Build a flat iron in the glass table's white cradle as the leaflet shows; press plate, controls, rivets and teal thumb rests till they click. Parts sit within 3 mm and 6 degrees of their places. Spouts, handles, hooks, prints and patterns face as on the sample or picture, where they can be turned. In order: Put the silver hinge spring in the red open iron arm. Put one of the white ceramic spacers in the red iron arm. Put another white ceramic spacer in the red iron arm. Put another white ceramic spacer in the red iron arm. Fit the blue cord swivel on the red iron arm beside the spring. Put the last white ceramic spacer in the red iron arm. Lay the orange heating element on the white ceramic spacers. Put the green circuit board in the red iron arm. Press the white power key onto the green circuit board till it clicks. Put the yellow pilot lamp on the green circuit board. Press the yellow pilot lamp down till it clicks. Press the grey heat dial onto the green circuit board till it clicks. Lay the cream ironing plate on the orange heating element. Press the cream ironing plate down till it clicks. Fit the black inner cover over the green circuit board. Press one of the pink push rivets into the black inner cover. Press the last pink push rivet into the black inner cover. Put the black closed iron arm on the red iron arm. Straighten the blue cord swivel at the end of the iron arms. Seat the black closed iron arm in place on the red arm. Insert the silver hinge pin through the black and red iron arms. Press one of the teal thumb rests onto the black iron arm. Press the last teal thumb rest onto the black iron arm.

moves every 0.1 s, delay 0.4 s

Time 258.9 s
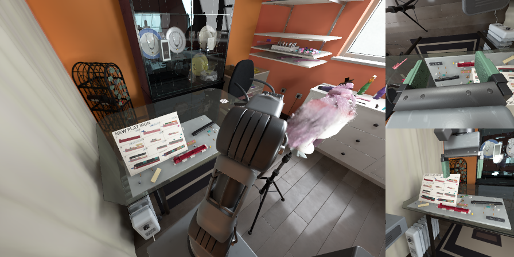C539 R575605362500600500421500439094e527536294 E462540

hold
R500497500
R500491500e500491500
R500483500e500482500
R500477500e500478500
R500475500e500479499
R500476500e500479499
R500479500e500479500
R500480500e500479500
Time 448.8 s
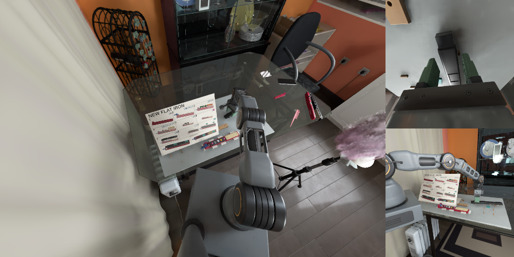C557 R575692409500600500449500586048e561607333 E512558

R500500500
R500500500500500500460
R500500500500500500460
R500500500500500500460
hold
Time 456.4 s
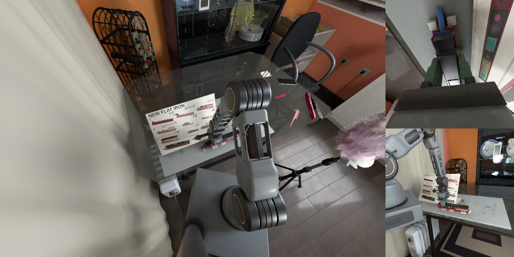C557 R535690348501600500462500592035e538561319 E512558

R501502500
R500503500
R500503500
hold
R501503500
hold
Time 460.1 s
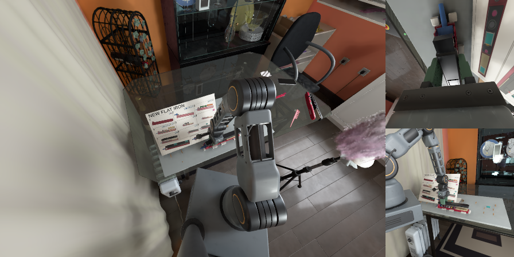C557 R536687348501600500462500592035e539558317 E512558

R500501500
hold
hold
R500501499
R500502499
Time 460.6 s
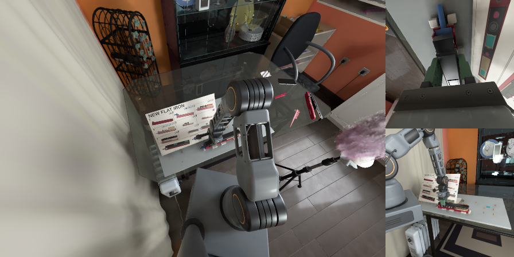C557 R535689348500600500462500592035e539559318 E512558

R499503499
R500503499
hold
R500500500
hold
hold
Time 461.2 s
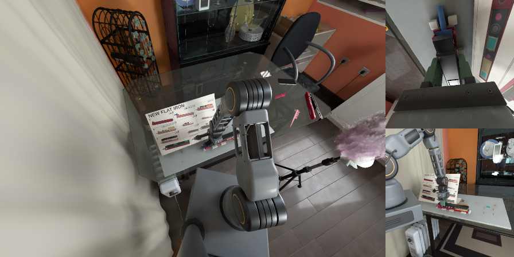C557 R535690347500600500462500592035e539560319 E512558

R500501500
R501502500
R501502500
R500503500
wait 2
R501500500
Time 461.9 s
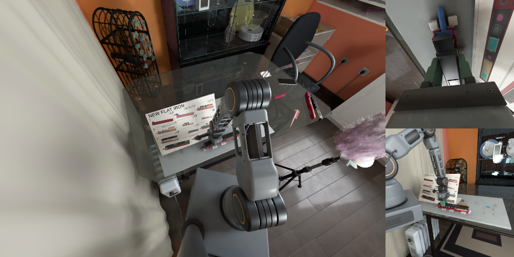C557 R535691347500600500462500592035e539561319 E512558

R501498500
R500498500
hold
R499500500
R499501500
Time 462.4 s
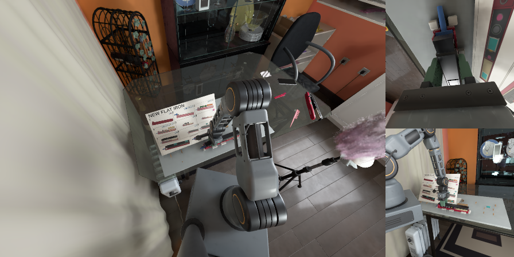C557 R535691347500600500462500592035e539561319 E512558

R500502500
R500503500
hold
hold
R500500500
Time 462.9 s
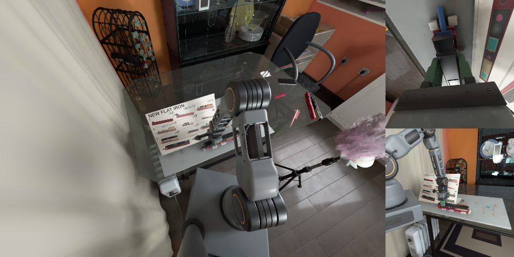C557 R535691347501600500462500592035e538561319 E512558

R500498500
R501498500
R503498501
R503500501
R501502500
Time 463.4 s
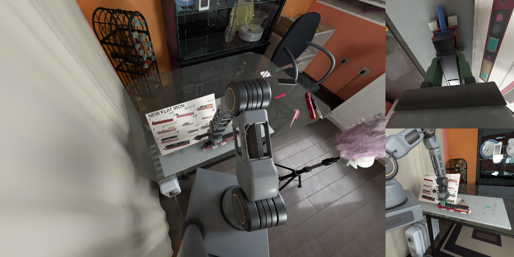C557 R535691347500600500462500592035e539561319 E512558

R500503500
R500502500
hold
R500502500
hold
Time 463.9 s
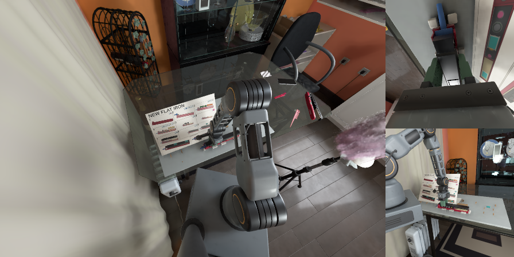C557 R536691347500600500462500592035e539561319 E512558

hold
hold
R500501499
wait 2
R499501499
hold
R498501499
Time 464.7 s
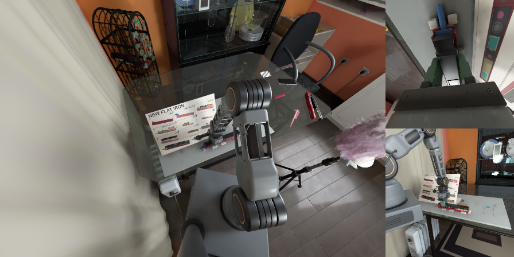C557 R535691347500600500462500592035e539561319 E512558

hold
hold
R499500499
R500499500
hold
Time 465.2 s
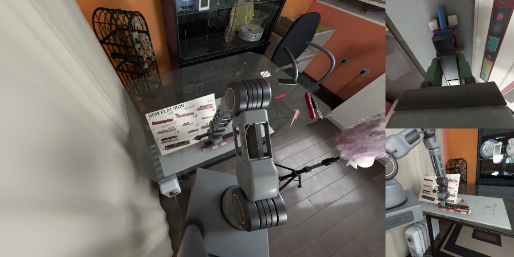C557 R535691347500600500462500592035e538561319 E512558

R499498500
hold
R499499499
R499501499
R499502499
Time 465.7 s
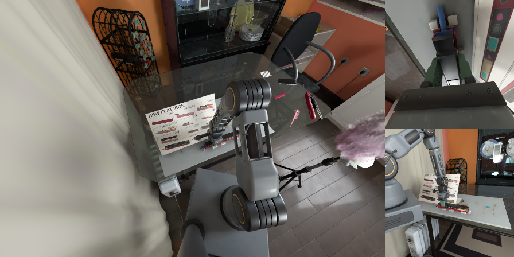C557 R535690347500600500462500592035e539561319 E512558

R499502499
R499502500
hold
R499502499
hold
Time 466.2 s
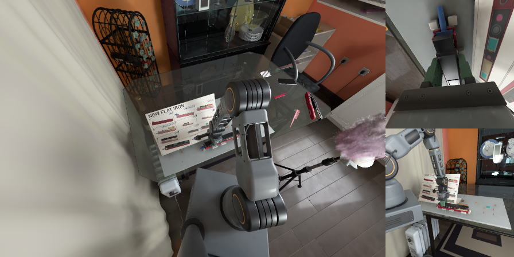C557 R535691347501600500462500592035e538561319 E512558

hold
R500499500500500499500
R501497500501500497500
R501496500502500495500
R501497500502500495500
R501500501501500497500
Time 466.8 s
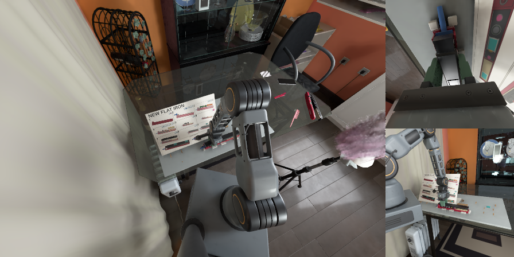C557 R535691347500600500462500592035e538561319 E512558

R501502501
R500502500
R500503500
hold
hold
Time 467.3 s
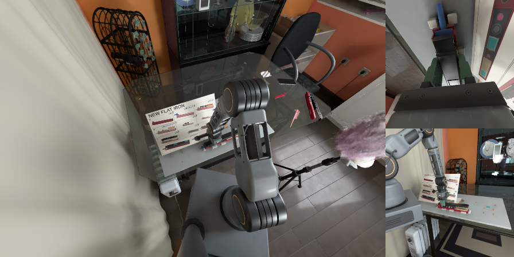C557 R535690347506600502462500592035e537560318 E512558

R500502500499500501500
R500502500499500503500
R501502500498500504500
R501503500498500505512
hold
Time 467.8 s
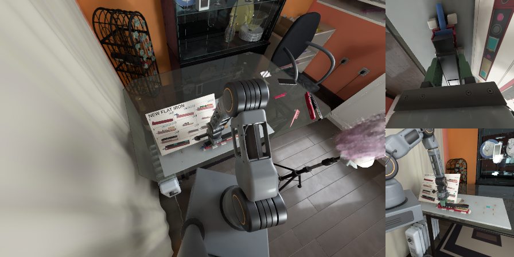C557 R535690348505600502462500592035e537560318 E512558

R500501500
hold
hold
hold
hold
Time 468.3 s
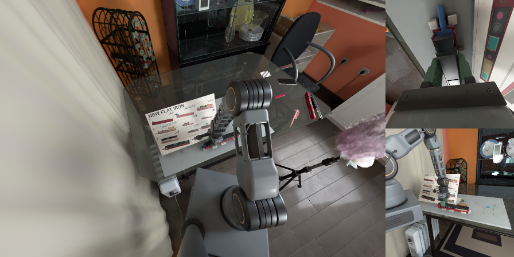C557 R535691347498600500462500592035e539561319 E512558

R495500499
R490499496
R481499492
R474499489500500499500
R470499487
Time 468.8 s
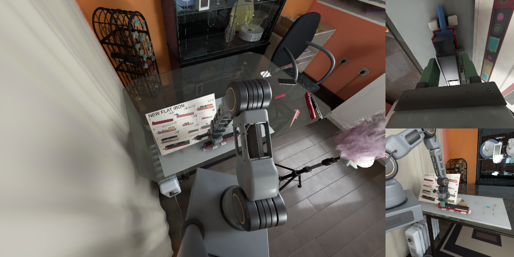C557 R535691347499600500462500592047e539561319 E512558

R469499487500500499479
R472502488
R476506490
R485510494
R494510498
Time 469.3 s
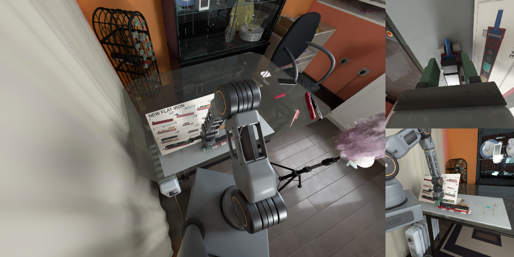C557 R523691342500600500462500592047e531560317 E512558

R500506500
hold
R500500500501500500500
hold
R500500500
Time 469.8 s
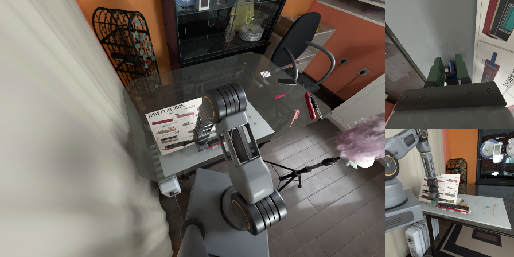C557 R514694339500600499462501592026e523563316 E512558

R500501500500500500493
R501504500
R501506500
R501508501
R500508501
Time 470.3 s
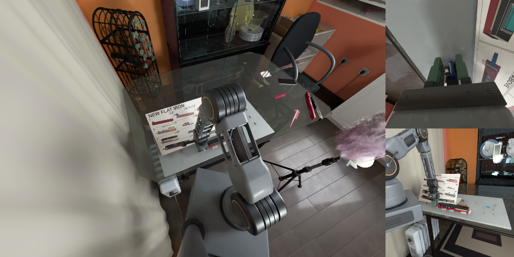C557 R514695339500600500462500592026e523563316 E512558

R500505500
hold
hold
R500500500500500500481
hold
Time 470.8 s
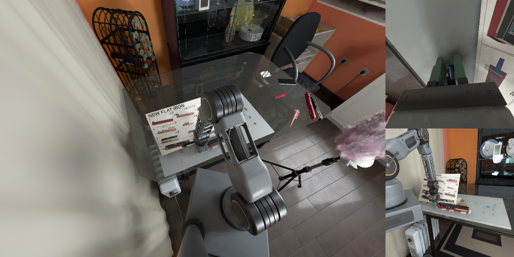C557 R514698339500600500462500592019e522566318 E512558

hold
hold
hold
hold
hold
hold
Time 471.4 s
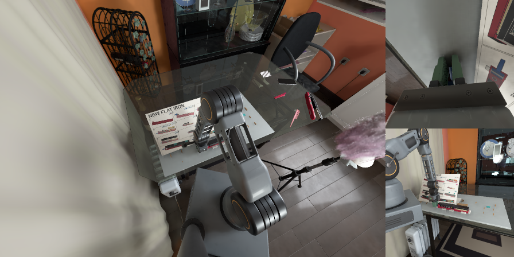C557 R514698339500600500462500592008e522567318 E512558

R500499500499500502500
R500498500499500503500
R500498500498500503500
R499498500498500504500
R499498500498500505500
R499497499498500505500
R500498500498500504500
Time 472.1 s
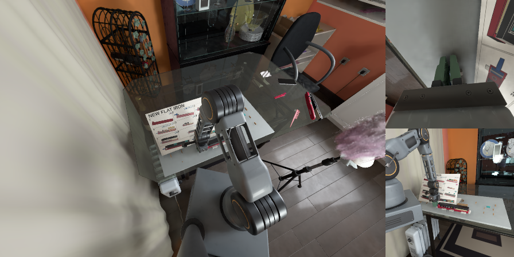C557 R514698339498600499462500592006e523566318 E512558

R500498500498500505500
R500499500498500505500
R500499500498500505500
R500499500498500505500
R500499500498500505500
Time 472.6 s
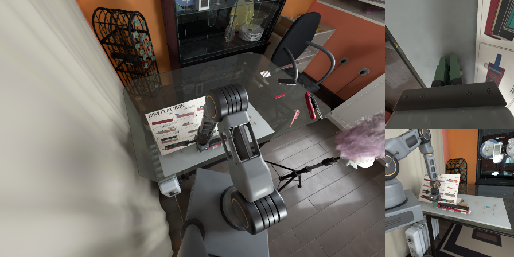C557 R514697339490599496462500592006e526566319 E512558

R500500500498500505500
R500500500498500505500
R500500500498500504500
hold
hold
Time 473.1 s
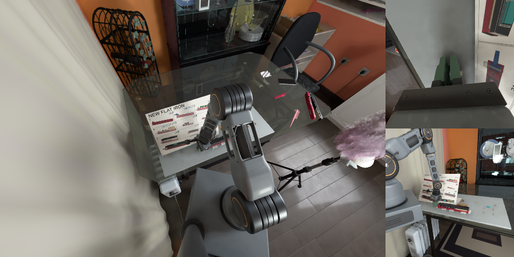C557 R514696339481598492462500593006e529566320 E512558

hold
R500500500500500500513
hold
hold
hold
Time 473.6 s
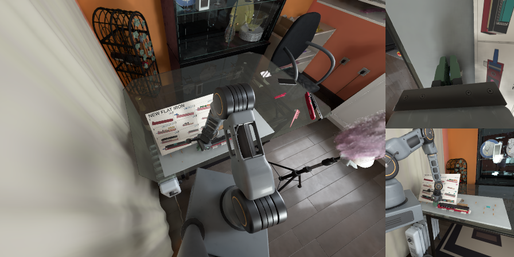C557 R514696339475596490462500593006e531567321 E512558

hold
hold
R501498500500500500529
R502496500500500499500
R502494500501500498500
R502493501501500498500
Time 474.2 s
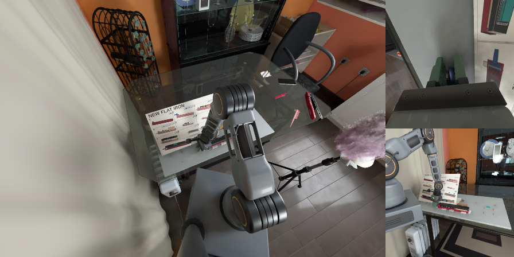C557 R514696339475596490462500593019e531567321 E512558

R502492501501500498500
R502493501501500498500
R501495501501500498500
R501498500
hold
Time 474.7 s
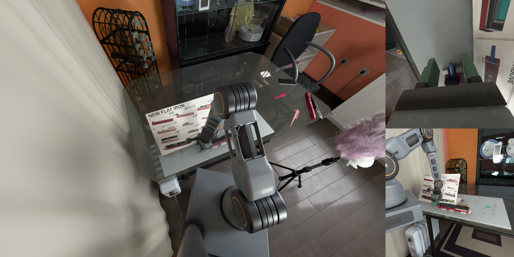C557 R515694339478597491462500593048e531564320 E512558

hold
hold
R506499502500500499504
R513498506501500497500
R522496510503500494500
R530496513504500491500
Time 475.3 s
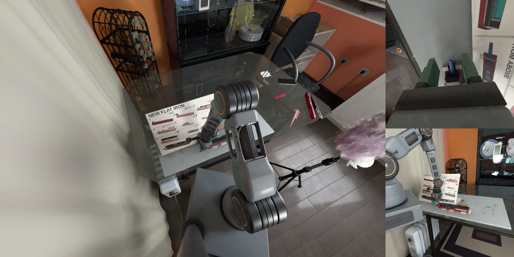C557 R515692339480598492462500593048e531562318 E512558

R534498514504500490500
R533501514504500491500
R525502510503500493500
R516502507502500495500
R508501504
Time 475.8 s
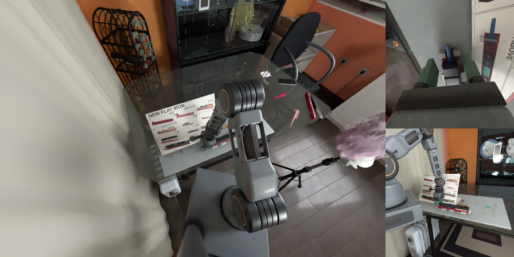C557 R524691343488599495462500593052e535561318 E512558

hold
hold
hold
R500500499500500500492
hold
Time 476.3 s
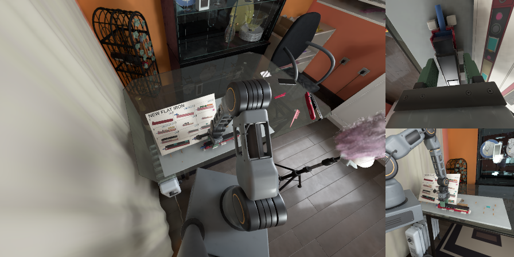C557 R535691348499600500462500592052e539561320 E512558

hold
hold
hold
hold
R500500500500500500460
R500500500500500500460
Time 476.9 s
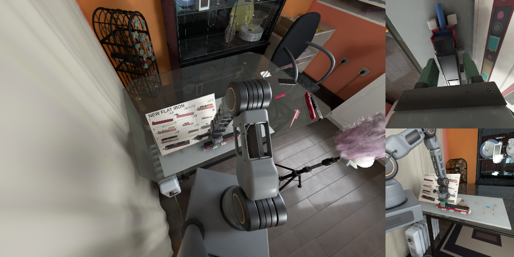C557 R535691348499600500462500592046e539561320 E512558

R500500500500500500464
hold
hold
hold
R500499499
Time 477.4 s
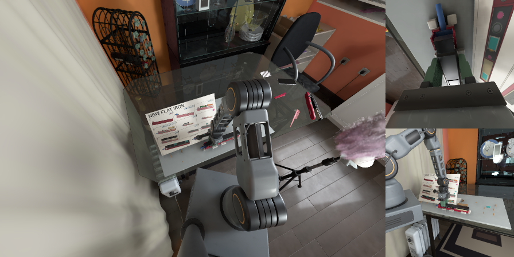C557 R535691348499600500462500592035e539561320 E512558

R500498499500500499500
R499498500
R499499500501500499500
R499501500
R500503499
R500503500
R500502500
R500501500
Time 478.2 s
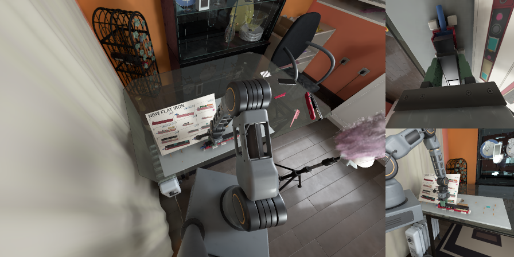C557 R535691347500600500462500592035e539561319 E512558

R500501500
hold
hold
R500500500500500500510
R500500500500500500505
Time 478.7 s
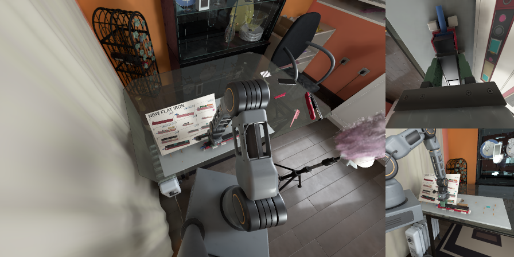C557 R535692347500600500462500592035e538562320 E512558

hold
hold
hold
hold
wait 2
R500494500
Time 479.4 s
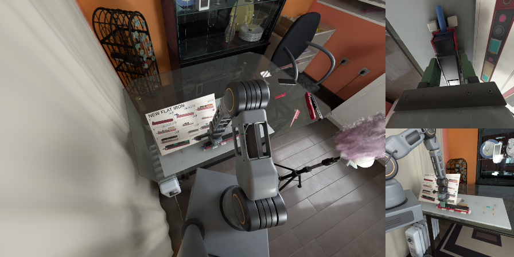C557 R535692347500600500462500593040e538562320 E512558

R501487500500499500500
R503476503500497500500
R508468507501494501485
R521469519503485504500
R533475530505476507500
R540480536506470508500
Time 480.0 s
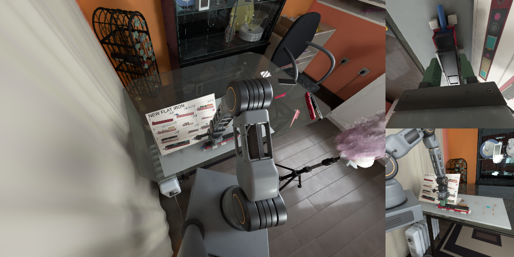C557 R535688347500600500461500592040e539560318 E512558

R541482537506469508500
R541483536506469508500
R540484536507469508500
R532487534506469508500
R520492530505469508500
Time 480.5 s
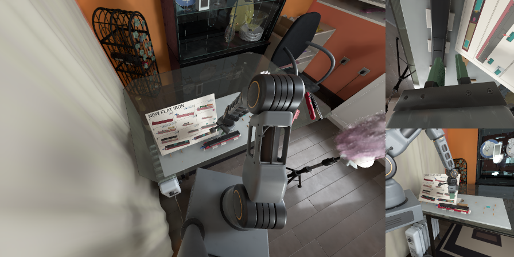C557 R550674361489599506430488571025e550552313 E512558

R504500528504469508500
R489508524503470509500
R472517521501470509500
R461523518500471509500
R461526514500475508500
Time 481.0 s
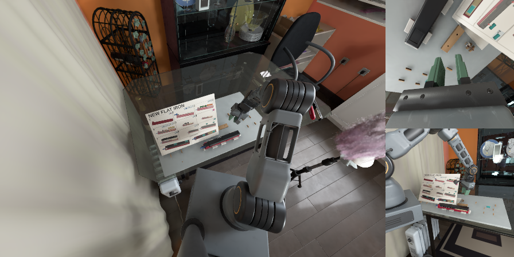C557 R566667379470595504407469520025e564560317 E512558

R470524509500482506500
R484520505500490503500
R495515502
R500507500
R500502500500500500500
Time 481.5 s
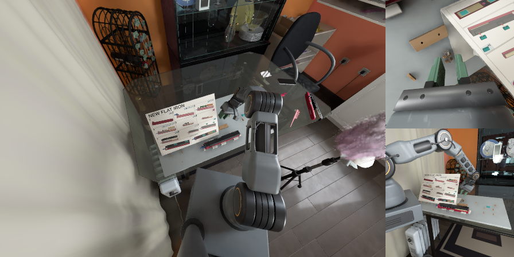C557 R550678389457589485415455472025e561580329 E512558

R500500500
hold
R501500500500500500497
R501504500
R501510501
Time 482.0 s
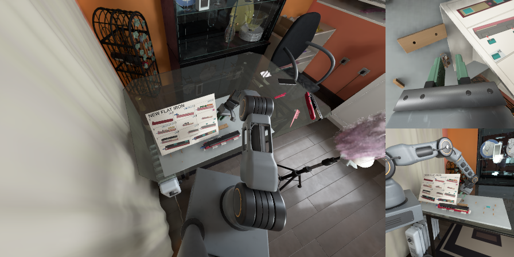C557 R548683390457588483418453468025e559588332 E512558

R501518501500499500500
R500524501
R498521500500499500500
R496515498
R495511498
R496509498
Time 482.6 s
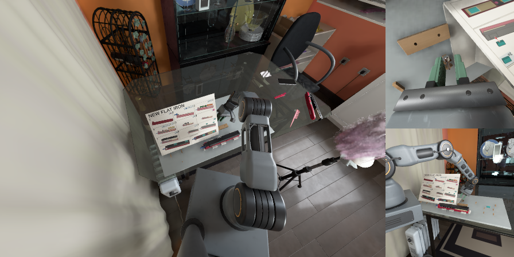C557 R548688390457588482418453467022e559592332 E512558

hold
hold
R500500500501500500494
hold
R500500500500500500500
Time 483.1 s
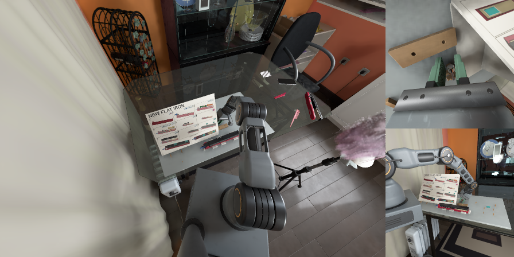C557 R546696389457588482418453466022e558598333 E512558

hold
hold
R500500500500500500494
hold
hold
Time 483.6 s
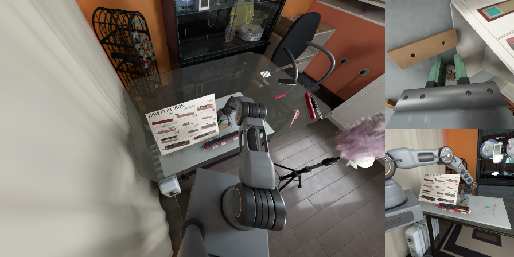C557 R546696389457588482418453466021e558598333 E512558

hold
R500500500500500500495
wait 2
R500494500
R502487500
R511480503501500498500
R521474504501500496500
R526464492502500494500
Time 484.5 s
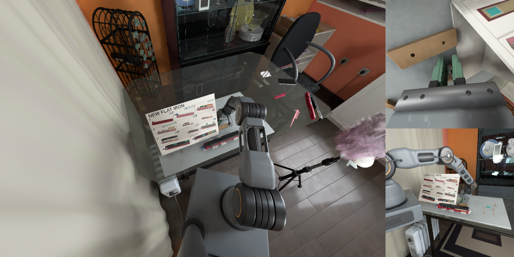C557 R546696389457588482418453466013e558598333 E512558

R525457477503500493500
R520455466504500491500
R514460459504500490500
R499473452503500490500
R486487446503500491500
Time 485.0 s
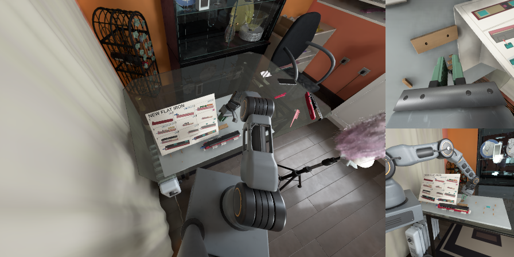C557 R554684389462591484416459465013e561586330 E512558

R475499445503500491500
R470506446503500491500
R468509447503500492500
R468509448503500492500
R469510448503500492500
